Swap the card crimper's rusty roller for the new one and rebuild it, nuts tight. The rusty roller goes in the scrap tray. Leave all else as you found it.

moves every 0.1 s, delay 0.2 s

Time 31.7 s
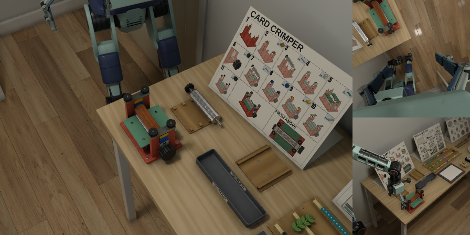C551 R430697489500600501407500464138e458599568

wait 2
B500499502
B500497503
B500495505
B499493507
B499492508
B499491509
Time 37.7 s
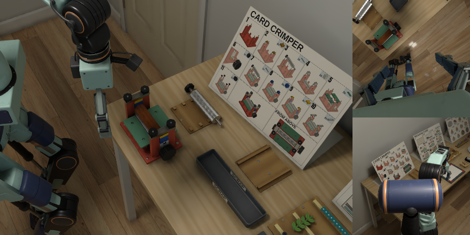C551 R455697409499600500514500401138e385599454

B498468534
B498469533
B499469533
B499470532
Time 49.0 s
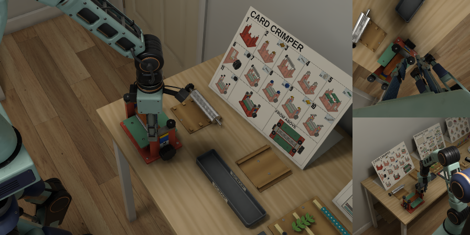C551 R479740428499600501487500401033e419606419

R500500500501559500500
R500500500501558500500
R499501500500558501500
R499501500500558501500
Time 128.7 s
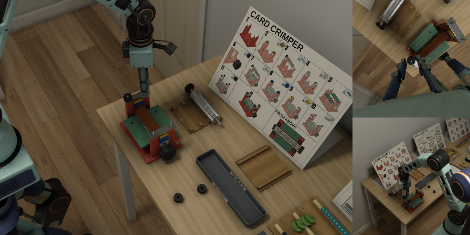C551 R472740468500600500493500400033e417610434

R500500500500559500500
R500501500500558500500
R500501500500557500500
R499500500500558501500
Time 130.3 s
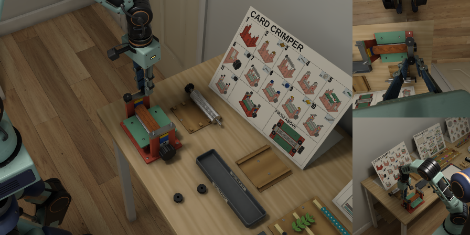C551 R472740468500600501431500572024e407613449

R500500500500442499500
R500500500500442499500
R500500500500440499500
R500500500500442499500
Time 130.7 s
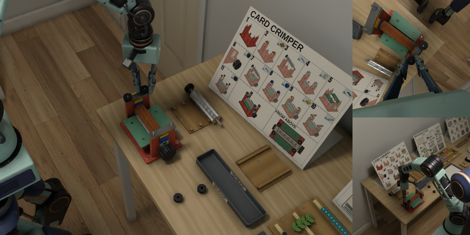C551 R472740468499600500400499502024e411612443

R500500500500442499500
R500500500501442499500
R500500500501442499500
R500500500500441499500
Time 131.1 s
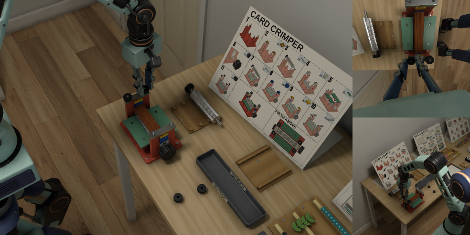C551 R472740468499600499438499422024e415610438

R500500500500442500500
R500500500500442500500
R500500500500442500500
R500500500500443500500
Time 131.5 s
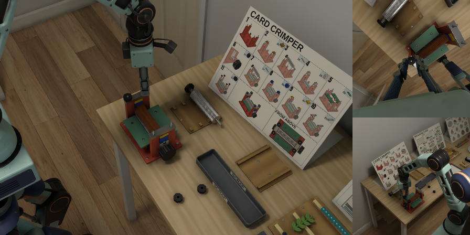C551 R472740468500600500522500402024e418610432

R500500500500442499500
R500500500499441499500
R500500500499442499500
R500500500499441499500
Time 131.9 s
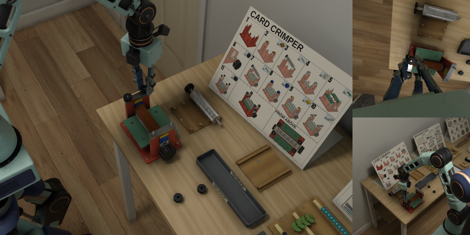C551 R472740468500600500590500456024e422610427

R500500500500442499500
R500500500500442499500
R500500500500442499500
R500500500500441499500
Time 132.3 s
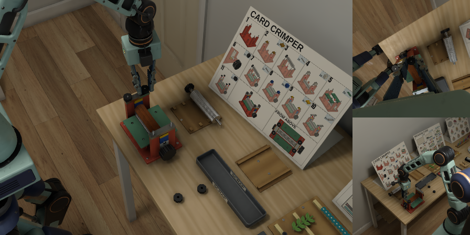C551 R472740468500600500590501543024e426610422

R500500500500446499500
R500500500500466500500
R500500500500488500500
hold
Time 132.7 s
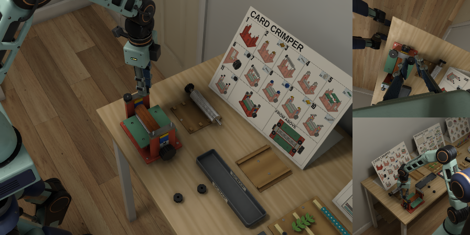C551 R472740468500600500526500596024e430612417

hold
R500500500500500500510
R500500500500500500509
hold
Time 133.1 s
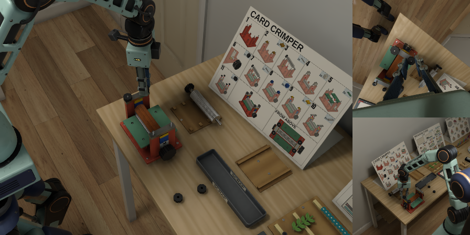C551 R472740468500600500516500599024e430612416

hold
R500500500500513500500
R500500500500537500500
R500500501501554500500
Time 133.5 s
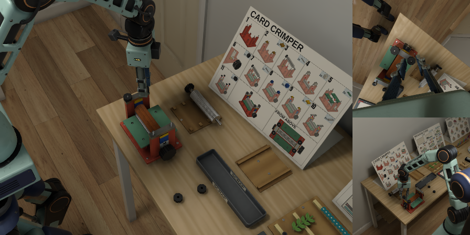C551 R472740468500600500516500599033e430612416

R500499500501558500500
R500500499500559500500
R500500500500558500500
R500500501501558500500
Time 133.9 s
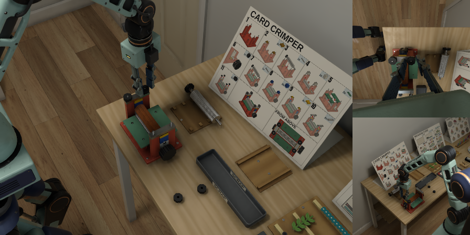C551 R472740468500600500576500565033e427611420

R500499500501558501500
R500500500500559501500
R500500500500559500500
R500500500500559500500
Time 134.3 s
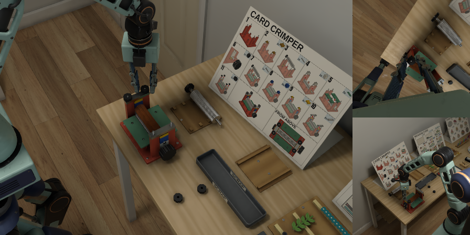C551 R472739468500600500598500482033e423610426

R500500500501559501500
R500501500501559501500
R500500500500558500500
R499500500500558500500
